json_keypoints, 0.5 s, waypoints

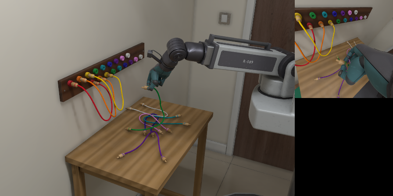R 544 289 278, 25 36 -90, 53 -83 -19, 0, tips 17 36 104, 19 59 104, 7 32 69, -8 28 64, -17 31 56. Base. Camera 74 1376 784, 36 -83 -42, -91 -40 1
{"arm": {"points": [514.6, 245.7, 385.7, 539.1, 296.9, 279.5, 549.6, 280.3, 275.8], "thumb": [17.5, 36.2, 104.0], "index": [18.8, 59.2, 103.9], "middle": [7.1, 32.3, 69.4], "ring": [-7.6, 28.3, 63.7], "little": [-17.1, 30.6, 56.1]}, "base": [0.0, 0.0, 0.000]}

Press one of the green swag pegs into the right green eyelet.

{"arm": {"points": [511.5, 254.4, 522.1, 553.2, 306.3, 421.7, 558.6, 286.5, 415.9], "thumb": [22.4, 64.2, 81.4], "index": [25.8, 33.1, 79.9], "middle": [6.8, 32.1, 70.0], "ring": [-7.8, 28.5, 63.0], "little": [-16.7, 30.6, 56.7]}, "base": [0.1, 0.8, 0.000]}
